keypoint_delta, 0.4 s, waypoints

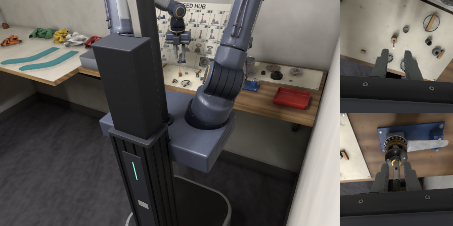R 248 548 1108, -12 97 -19, 86 0 -51, 25. L 0 545 1230, 0 100 0, 96 0 -28, 27. Base. Camera 1501, -5 58 81, 100 9 0

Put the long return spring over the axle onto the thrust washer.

R501445499500501501500501501 L570548478500499501500499501 B500500500
